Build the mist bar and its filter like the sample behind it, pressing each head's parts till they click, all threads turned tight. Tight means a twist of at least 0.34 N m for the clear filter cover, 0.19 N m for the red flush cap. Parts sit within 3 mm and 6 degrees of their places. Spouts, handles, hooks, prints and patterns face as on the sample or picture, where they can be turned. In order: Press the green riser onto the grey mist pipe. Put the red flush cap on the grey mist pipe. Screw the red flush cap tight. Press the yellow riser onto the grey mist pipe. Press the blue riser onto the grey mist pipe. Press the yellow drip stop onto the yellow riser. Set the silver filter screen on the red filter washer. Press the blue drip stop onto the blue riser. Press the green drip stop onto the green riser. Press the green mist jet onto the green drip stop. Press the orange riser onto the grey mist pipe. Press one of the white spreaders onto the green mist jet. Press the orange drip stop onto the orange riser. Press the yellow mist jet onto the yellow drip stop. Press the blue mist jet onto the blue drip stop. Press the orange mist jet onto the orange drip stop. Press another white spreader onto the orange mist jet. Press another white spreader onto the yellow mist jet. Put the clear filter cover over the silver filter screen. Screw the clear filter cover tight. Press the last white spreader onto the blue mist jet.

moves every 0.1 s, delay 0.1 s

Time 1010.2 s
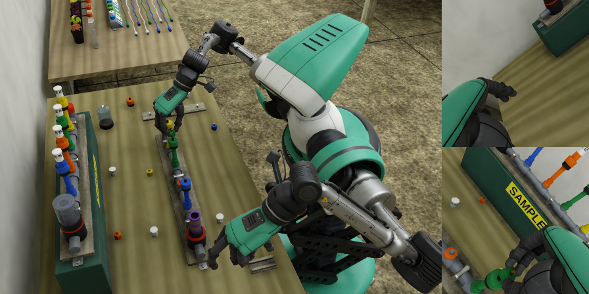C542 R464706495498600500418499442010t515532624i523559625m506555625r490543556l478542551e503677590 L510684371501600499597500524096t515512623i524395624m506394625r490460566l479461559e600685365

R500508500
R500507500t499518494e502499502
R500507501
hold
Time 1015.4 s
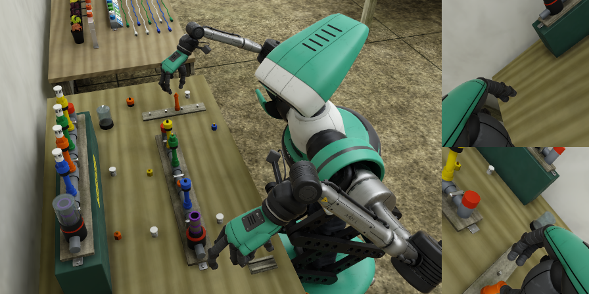C542 R459723579498600498418497442035t515522624i524572625m507572625r490540566l479539560e553708615 L510684371501600499597500524096t515512623i524395624m506394625r490460566l479461559e600685365

hold
hold
hold
hold
R500510500t500502500i500497500m500498500
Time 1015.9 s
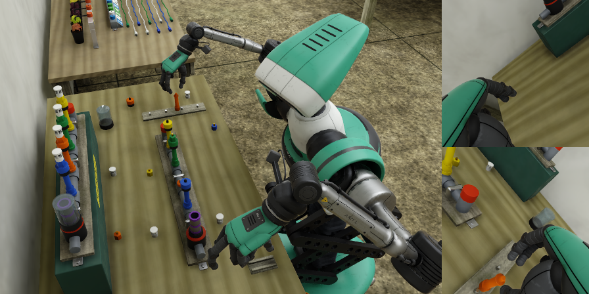C542 R459724581498600498418497442035t515522624i524572625m507572625r490540566l479539560e554709615 L510684371501600499597500524096t515512623i524395624m506394625r490460566l479461559e600685365

R500521500t500504500i500495500m500496500
R500526500i500495500m500496500
R500524500t500504500i500495500m500496500
R500519500t500503500i500495500m500496500
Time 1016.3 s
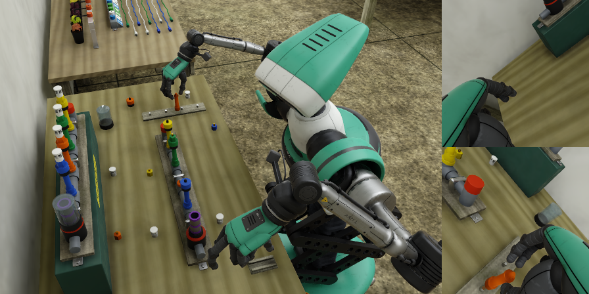C542 R459733581498600498418497442027t515526624i524567625m507568625r490540566l479539560e556709615 L510684371501600499597500524096t515512623i524395624m506394625r490460566l479461559e600685365

R500512500t500503500i500495500m500496500
R500505500t500503500i500495500m500495500
R500501500t500504500i500495500m500495500
Rt500504500i500495500m500495500
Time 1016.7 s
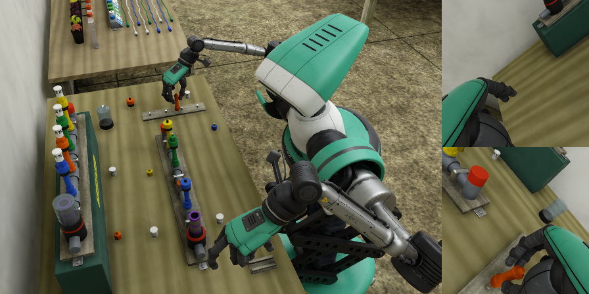C542 R459737581498600498418497442018t515529624i524561626m507563625r490540566l479539560e558710615 L510684371501600499597500524096t515512623i524395624m506394625r490460566l479461559e600685365

Rt500504500i500494500m500495500
Rt500504500i500494500m500495500
Rt500504500i500494500m500495500
Rt500499500i500499499m500495500
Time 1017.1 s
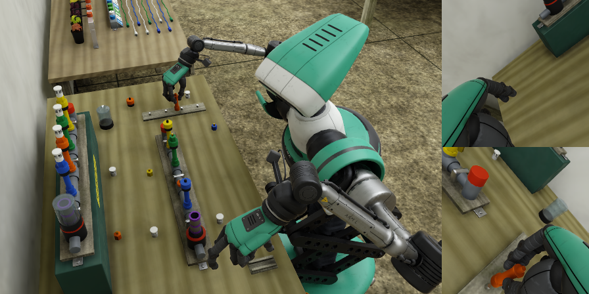C542 R459737581498600498418497442009t515532625i524555626m507557625r490540566l479539560e558710614 L510684371501600499597500524096t515512623i524395624m506394625r490460566l479461559e600685365

Rt500502500i499497499m500499500
Rt501510497i498495498m499497498r500500499l500500499
Rt502518495i498492498m499496497r500500497l501500497
R500498500t502516495
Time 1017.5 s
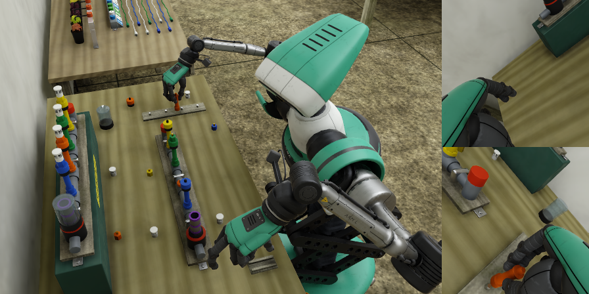C542 R459737581498600498418497442007t515533625i524554626m506556625r490540566l479539559e558710614 L510684371501600499597500524096t515512623i524395624m506394625r490460566l479461559e600685365

R501491499i498492497m500494497r500500497e498502500
R501481495500501500500i498491496r500500497l501500497e495502500
R502474485500503500500
R503470474500505500500t502515495m499493497r500500497
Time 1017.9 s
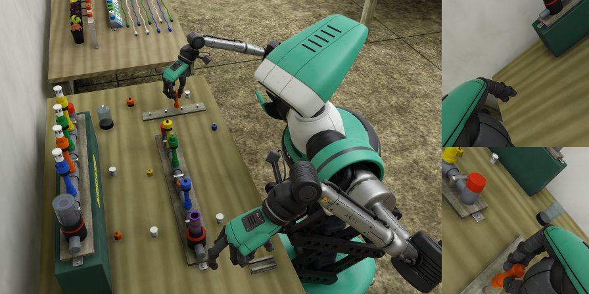C542 R460732580498600498418497443006t515534624i524554626m507556625r490540562l479539556e557710614 L510684371501600499597500524096t515512623i524395624m506394625r490460566l479461559e600685365

R504471463500507500500r500501497l500500498
R504471455500508500500l500500498
R505471452500509500500t502517494i497490496m500492496r500501497
R505471452500509500500t502519493l500501498
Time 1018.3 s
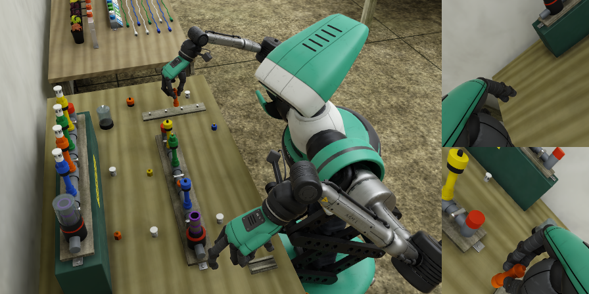C542 R461718561497600499412497453005t515534624i524553626m506555625r490541558l479539553e548705615 L510684371501600499597500524096t515512623i524395624m506394625r490460566l479461559e600685365

R505471452500509500500r500501498
R505471451500509500500
R506470451500509500500i497489496r499501499l500501499
R506470451499509500500
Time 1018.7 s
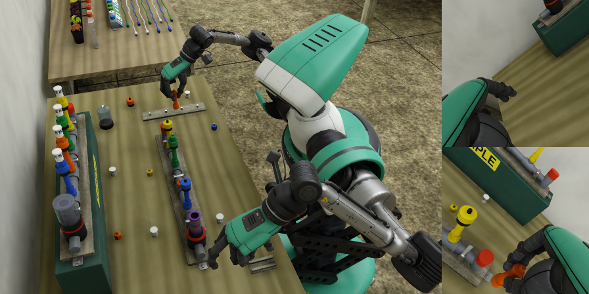C542 R463706541497600500406497465005t515535624i524554626m507556625r490541557l479540551e532695612 L510684371501600499597500524096t515512623i524395624m506394625r490460566l479461559e600685365

R506471451499509500500e458466477
R505473451500509500500t503518494m499491496r500502499l500501500e459463473
R505476450500509500500e461462467
R506481448500509499500e463464461
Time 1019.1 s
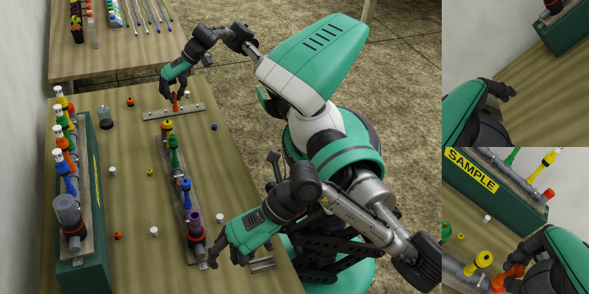C542 R465696523497600501403497476005t514535624i524553626m507556625r490542556l478541551e518684604 L510684371501600499597500524096t515512623i524395624m506394625r490460566l479461559e600685365

R506483446499510500500e467463456
R506486446499510500500e472465453
R506493448500509500500
R506505451500509500500
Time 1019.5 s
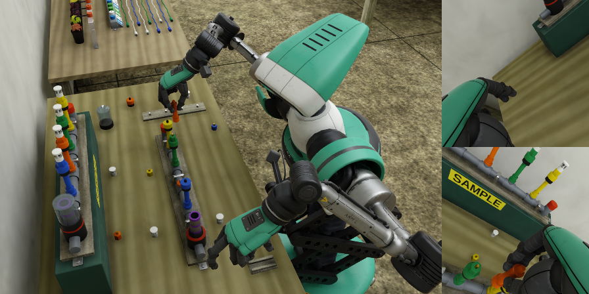C542 R467689501497600501400497491005t515534624i524553626m507555625r490543556l478542551e504669587 L510684371501600499597500524096t515512623i524395624m506394625r490460566l479461559e600685365

R505520456500508500500
R504534462500507500500
R504543467499506500500e486501469
R503544471499505500500
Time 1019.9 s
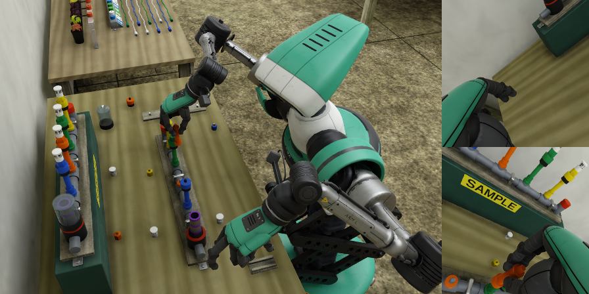C542 R468699483497600502400497502005t515534624i524553626m507555625r490543556l478542551e496664569 L510684371501600499597500524096t515512623i524395624m506394625r490460566l479461559e600685365

R503540476500504500500
R502534481500504500500
R502526487
R501518493
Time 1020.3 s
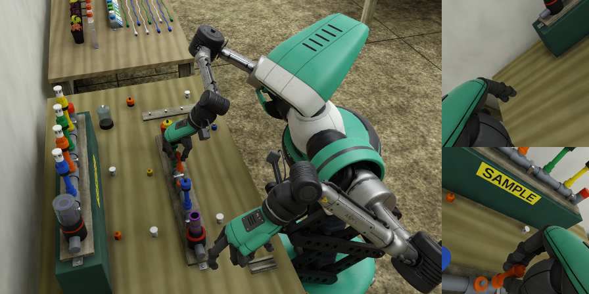C542 R469715474498600502400497508005t515534624i524553626m507555625r490543556l478542551e490666557 L510684371501600499597500524096t515512623i524395624m506394625r490460566l479461559e600685365

R501509498
hold
hold
R500500500
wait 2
R501504501499501503500
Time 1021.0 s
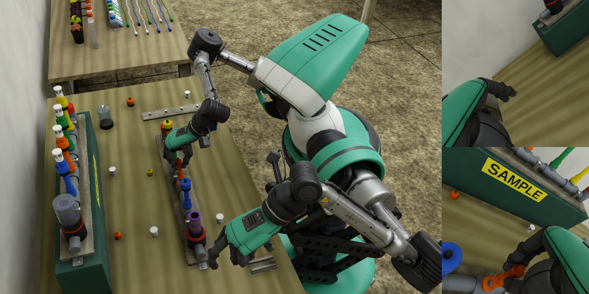C542 R469719473497600501400497508005t515534624i524553626m507555625r490543556l478542551e489668555 L510684371501600499597500524096t515512623i524395624m506394625r490460566l479461559e600685365

R502508501498501505500e501498502
R502509500
R501508500499500501500
R500509500
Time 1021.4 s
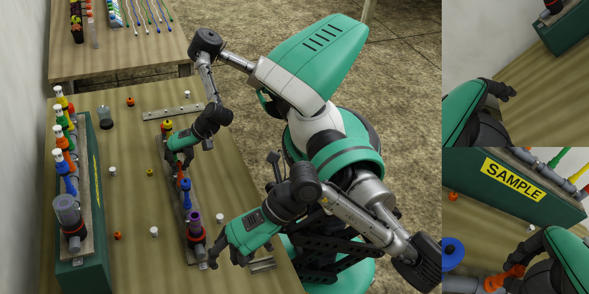C542 R470722473493600500401493509005t515534624i524553626m507555625r490543556l478542551e489668555 L510684371501600499597500524096t515512623i524395624m506394625r490460566l479461559e600685365

R500510500
R500507500
Rt504519493
hold
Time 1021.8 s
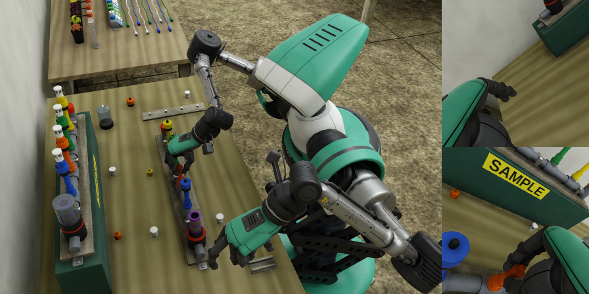C542 R470725473493600499401493509005t515534624i524553626m507555625r490543556l478542551e488669555 L510684371501600499597500524096t515512623i524395624m506394625r490460566l479461559e600685365

hold
R500508501t504522492i497488495m499490495
R500513501t504524490i496486494m499489494
R500517501t504525490
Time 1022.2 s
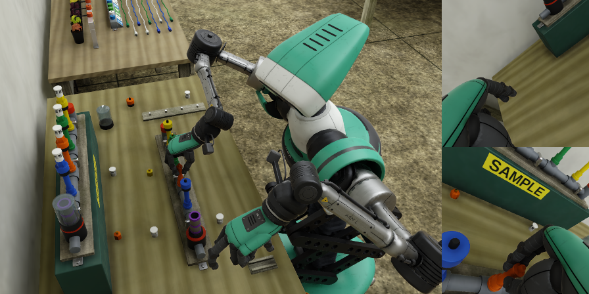C542 R470725473492600499401492509004t515535624i524553626m506555625r490543556l478542551e488669555 L510684371500600499597500524096t515512623i524395624m506394625r490460566l479461559e600685365

R500520501t503525490
hold
R499519501
hold
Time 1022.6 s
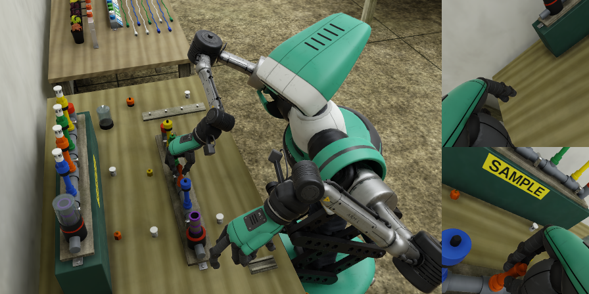C542 R470726473491600498401491509004t514535624i523553626m506556624r490543556l478542551e488670555 L511683371500600499597500524096t515512623i524395624m506394625r490460566l479461559e600685365

hold
R499510501
R499503501
R499499501
R499496501
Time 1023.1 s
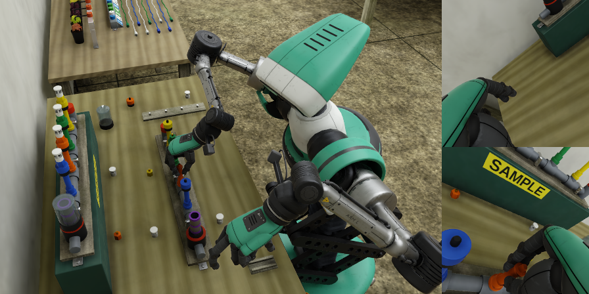C542 R470725473492600499401493509004t514535624i523553626m506556624r490543556l478542551e488670555 L510684371501600499597500524096t515512623i524395624m506394625r490460566l479461559e600685365

R500496501
hold
hold
R500498500t501513496i499493497m499494497
R500500500t499500500i500499500m500499500
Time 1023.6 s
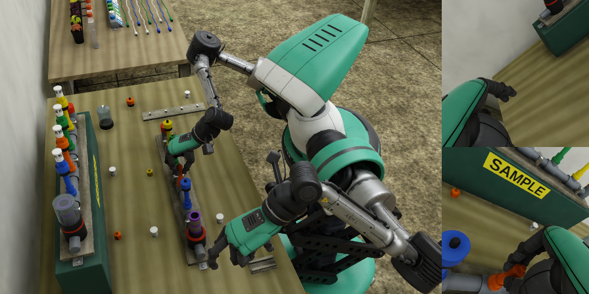C542 R470725473493600499401493509005t514535624i524553626m506556625r490543556l478542551e488670555 L510684371501600499597500524096t515512623i524395624m506394625r490460566l479461559e600685365

Rt500499500i500501500m500501500
R500499501t500499500i499502500m501502500
Rt500499500i499502500m500503500e502496501
R500496500t500498500i499503500m500503500
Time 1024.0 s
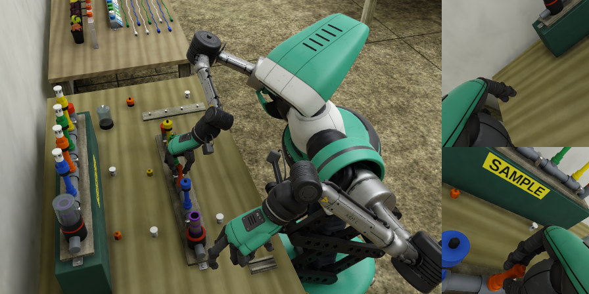C542 R470725473493600499401493509009t514532624i524556626m506558625r490543556l478542551e488670555 L510684371501600499597500524096t515512623i524395624m506394625r490460566l479461559e600685365

R500488500t500492499i500513499m500509500r500498504l500499503
R500480501t501486499i500518499m500513500
R496472502500501500500t501489500i500515499m500512500r500498507l501498506
R490470504500503500500t500495500i500507500r500500504
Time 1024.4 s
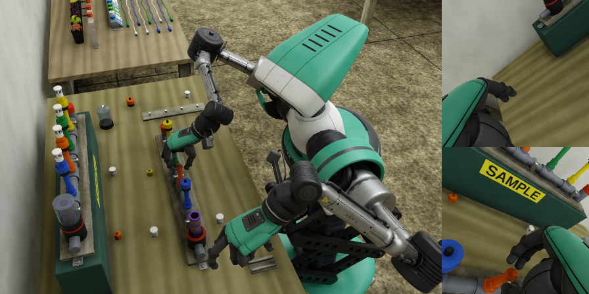C542 R469717473493600499401493510035t515521624i523572625m506570625r490541560l478540554e490667556 L510684371501600499597500524096t515512623i524395624m506394625r490460566l479461559e600685365

R477479509499508500500r500500504l500500503
R465493514499512500500t500501500r500500502l500500502e501500505
R456508518499515500500r500500502e498505503
R452516519499516501500r500500502l501499502e495510499
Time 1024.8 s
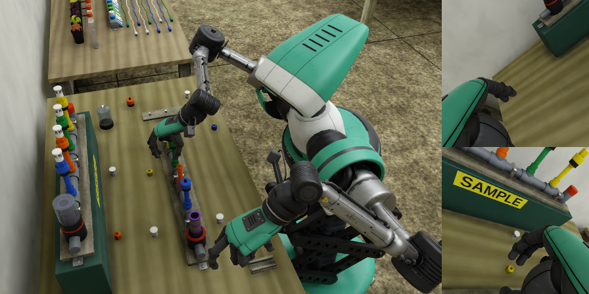C542 R458712477493600499403493522037t515521624i523573626m506573625r490541564l478540558e490666557 L510684371501600499597500524096t515512623i524395624m506394625r490460566l479461559e600685365

R451521519499517501500e494512498
R452523518499517501500r500499501
R452524518499517501500r500499501
R453525518499516502500
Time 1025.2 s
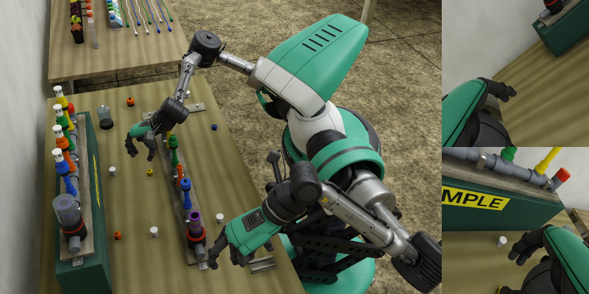C542 R438721485492600500411493545037t515521624i523573626m506573625r490541566l479539559e488670557 L510684371501600499597500524096t515512623i524395624m506394625r490460566l479461559e600685365

R455527518499516502500
R458528516500515502500e493514484
R464526513500512501500
R471523511499510501500
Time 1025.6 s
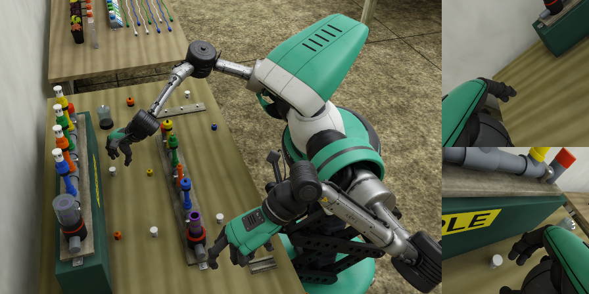C542 R420732493491600501423492563037t515521624i523573626m506573625r490540566l479539559e485677552 L510684371501600499597500524096t515512623i524395624m506394625r490460566l479461559e600685365

R480518508499507501500
R487512505500505501500
R493506502
R498502501500501501500
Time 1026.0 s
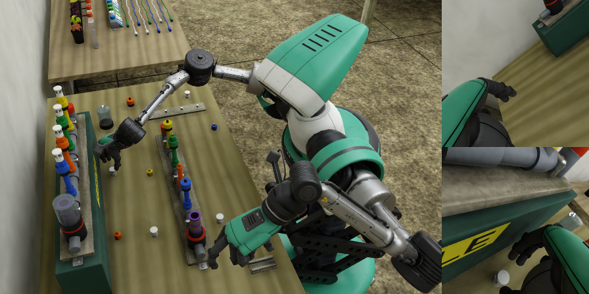C542 R412739496491600501430493571037t515521624i523573626m506573625r490540566l479539559e483682548 L510684371501600499597500524096t515512623i524395624m506394625r490460566l479461559e600685365

hold
hold
R500509500t500502500i500497500m500497500
R500519500t500504500i500495500m500495500
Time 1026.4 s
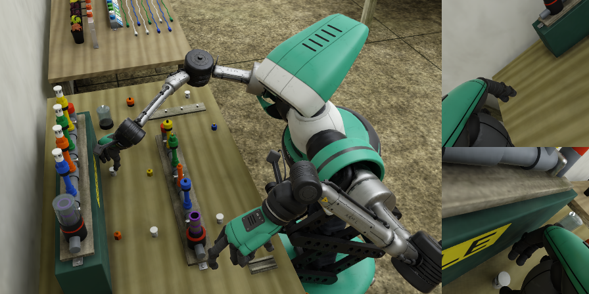C542 R412739496490599501430492571037t515521624i523573626m506573625r490540566l479539559e483682547 L510684371501600499597500524096t515512623i524395624m506394625r490460566l479461559e600685365

R500523500i500495500
R500518500t500504500i500495500m500495500
R500510500t500503500i500495500m500495500
R501503500t500503500i500495500m500495500
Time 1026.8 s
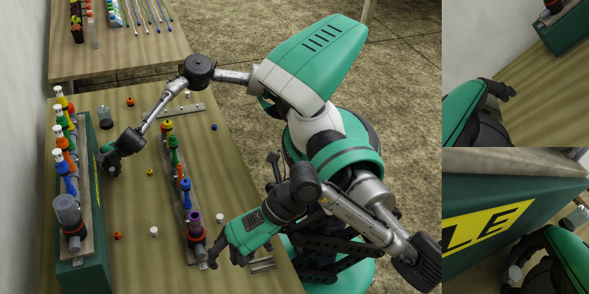C542 R412748496490600501430492571026t515525624i523566626m506566625r490540566l479539559e482687547 L510684371501600499597500524096t515512623i524395624m506394625r490460566l479461559e600685365

Rt500503500i500494500m500495500
Rt500504500i500494500m500495500
Ri500494500m500495500
Rt500504500i500494500m500495500
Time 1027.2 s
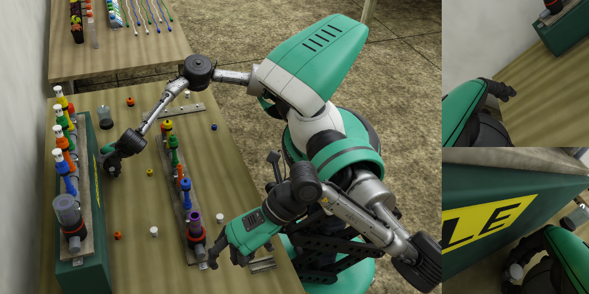C542 R412748496490599501430492571017t515529624i523560626m506561625r490540566l479539559e482687547 L510684371501600499597500524096t515512623i524395624m506394625r490460566l479461559e600685365

Rt500504500i500494500m500495500
Rt500499500i500499499m500495500
Rt500503499i500497499m500499499
Rt501511497i499495498m500497498r500500498l500501499
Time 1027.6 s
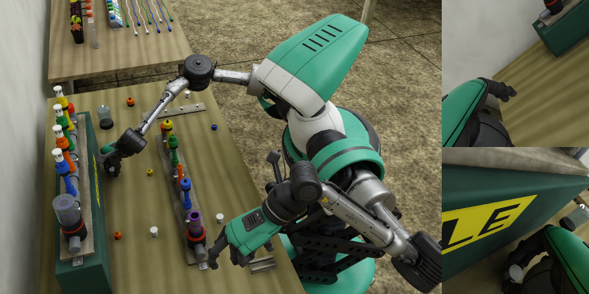C542 R412748496490599501430492571013t515528625i524556626m506556626r490540566l479539559e482687547 L510684371501600499597500524096t515512623i524395624m506394625r490460566l479461559e600685365

Rt502518495i499492498m499495497r500500497l501500497
Rt501513497i499493498m499495498
R500498500t501512497r500500497l501500497
R501491500500499500500i498492497m500495498r500500497l501500497
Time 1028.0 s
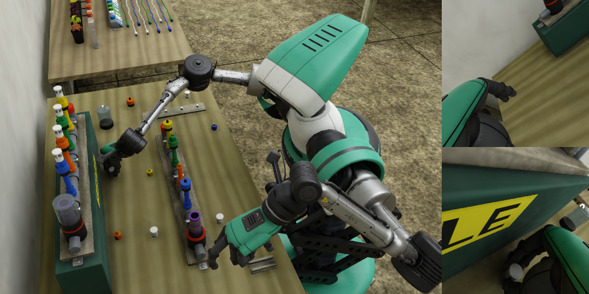C542 R412748496490599501430492571009t515532624i524556626m506556625r490540563l479539557e482687547 L510684371501600499597500524096t515512623i524395624m506394625r490460566l479461559e600685365

R504482500500498500500e502488503
R510473500500495500500r500500497l500500498
R517468500501492500500
R526465500501488500500r500501497l500501498
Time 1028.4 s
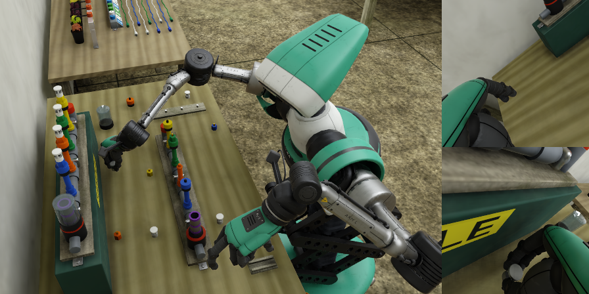C542 R414740496490599501426492567009t515531624i524555626m506556625r490540560l479539554e483683549 L510684371501600499597500524096t515512623i524395624m506394625r490460566l479461559e600685365

R532463500502485499500t501513496m500495497
R536462500502483499500t501515496i498492497m500494497l500501498e513480529
R538462500502482500500t501516495i498491497m500493497r499501498l500501499e514481528
R538464500501481500500t501517495e515483527
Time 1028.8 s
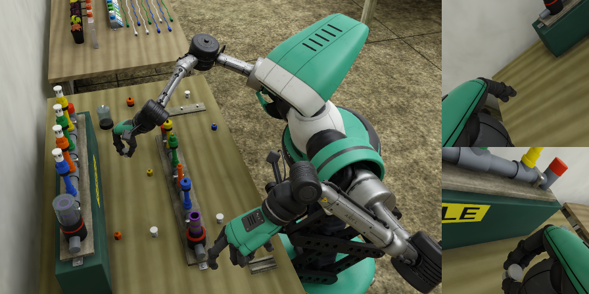C542 R428724495490599501413491549009t515531624i524555626m506556625r490541558l479540552e487675560 L510684371501600499597500524096t515512623i524395624m506394625r490460566l479461559e600685365

R538467500501482499500l500501499
R537468500502482499500i497491496r500502499
R537469500502482500500
R538472500502482500500
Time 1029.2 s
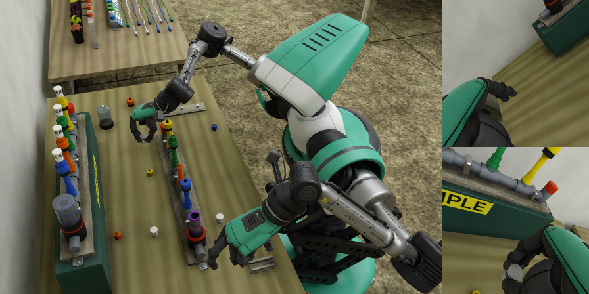C542 R444710495489599500404489525009t515532624i524555626m506556625r490542556l478541551e493669571 L510684371501600499597500524096t515512623i524395624m506394625r490460566l479461559e600685365

R537474499501482500500e514493518
R533480499501484500500e513494516
R528485500501486500500
R521495500501489499500
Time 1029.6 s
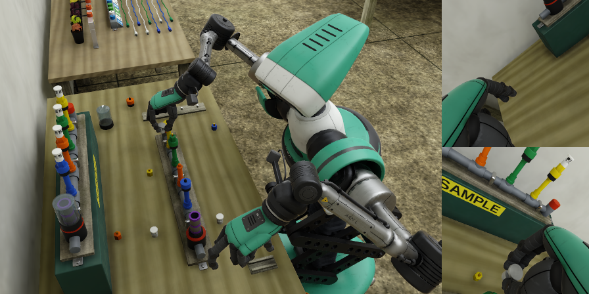C542 R459700495488599500401488498009t515532624i524555626m506556625r490543556l478541551e500667580 L510684371501600499597500524096t515512623i524395624m506394625r490460566l479461559e600685365

R514501500501493499500
R508503500500497499500
hold
hold
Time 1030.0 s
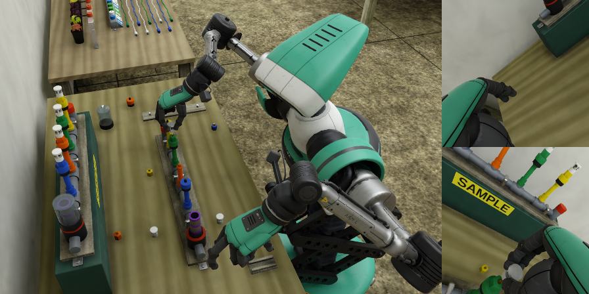C542 R463701495489599499401489492009t515532624i524555626m506556625r490543556l478541551e501667582 L510684371501600499597500524096t515512623i524395624m506394625r490460566l479461559e600685365

R500500500500500500500
hold
R500501501498500498500
R499502501496500496500
R499505501495500495500
R500508501495500495500
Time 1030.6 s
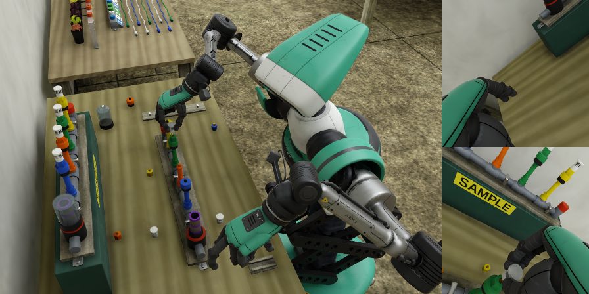C542 R463701495492600496401491492009t515532624i524555626m506556625r490543556l478541551e501669583 L510684371501600499597500524096t515512623i524395624m506394625r490460566l479461559e600685365

R500508501
R500507501
R500507500
R500506500
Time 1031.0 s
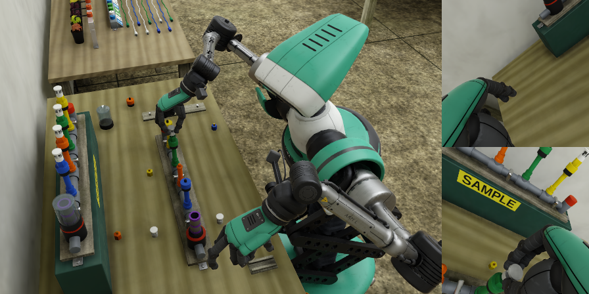C542 R464705495496600492400495492009t515532624i524555625m506556625r490543556l478541551e501671585 L510684371501600499597500524096t515512623i524395624m506394625r490460566l479461559e600685365

hold
hold
R500508500t502524490i497488495m499489494
R500513500t502527489i497486495m499488494
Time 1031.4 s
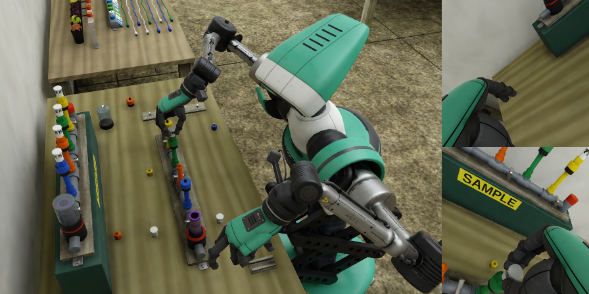C542 R464706495496600492400495492009t515532624i524555625m506556625r490543556l478541551e501672585 L510684371501600499597500524096t515512623i524395624m506394625r490460566l479461559e600685365

R500517500i497486494
R500519500t503527489m499488494
R499519500
hold
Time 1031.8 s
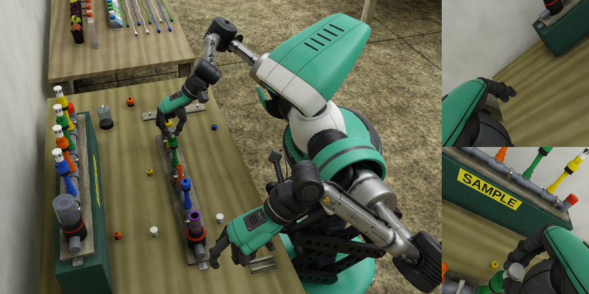C542 R464707495494599491401493492008t516533624i524554625m506556624r490543556l478541551e501673585 L510683371500600499597500524096t515512623i524395624m506394625r490460566l479461559e600685365

hold
hold
R499508501e501498500
R499501501
R499497500
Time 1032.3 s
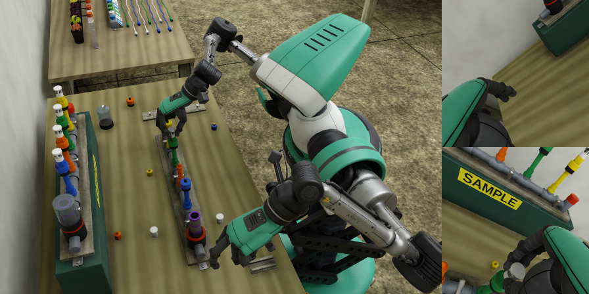C542 R464707495495600491400495492007t515533623i524554625m505556624r490543556l478541551e501672585 L510684371500600499597500524096t515512623i524395624m506394625r490460566l479461559e600685365

R499495500
hold
R500496500
hold
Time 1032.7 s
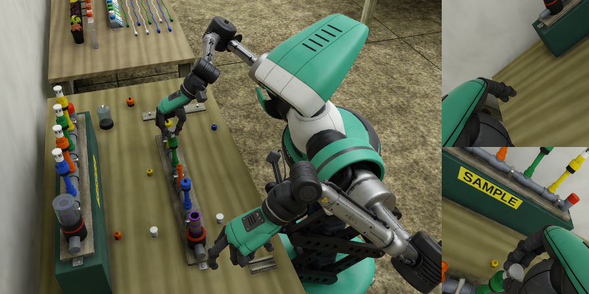C542 R464706495496600492400496492008t515532624i524554625m505555624r490543556l478541551e501671585 L510684371501600499597500524096t515512623i524395624m506394625r490460566l479461559e600685365

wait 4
R500498500t501514496i498493497m500494497
R500499501t500501500i500499500m500499500
Rt500499500i500501500m500501500
Rt500499500i500502500m500502500
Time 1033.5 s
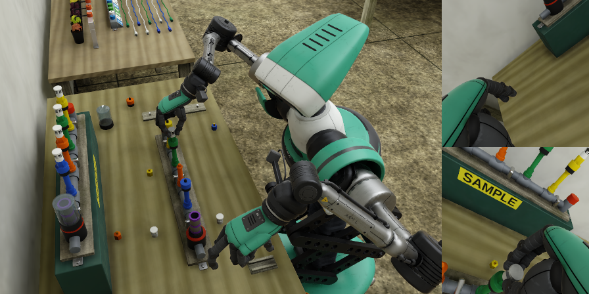C542 R464706495496600492400495492011t515530624i525555626m505556625r490543556l478541551e501671585 L510684371501600499597500524096t515512623i524395624m506394625r490460566l479461559e600685365

R500499500t500499499i500502499m500503499
R500496500t500498500i500503500m500503500
R500489500t500493500i500513500m500510501r500499504l500500502
R500482502t500488500i499517500m500515501l500499503
